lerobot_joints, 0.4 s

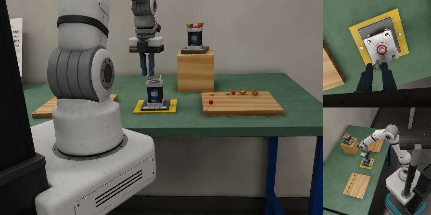R joints -25 20 117 0 43 5, 474 189 139, 0 0 -100, 33 -94 0, 16. Torso joints 522. Base. Camera -334 -542 383, 72 61 -33, 63 -78 -4
{"j1.pos": -24.5, "j2.pos": 20.0, "j3.pos": 116.7, "j4.pos": 0.1, "j5.pos": 43.0, "j6.pos": 5.2, "grip.pos": 14, "t1.pos": 522.5, "forward.pos": 0.0, "left.pos": 0.0, "turn_left.pos": 0.0}

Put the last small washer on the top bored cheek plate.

{"j1.pos": -24.5, "j2.pos": 21.9, "j3.pos": 117.7, "j4.pos": 0.0, "j5.pos": 40.1, "j6.pos": 5.2, "grip.pos": 0, "t1.pos": 522.5, "forward.pos": 0.2, "left.pos": 0.0, "turn_left.pos": 0.0}
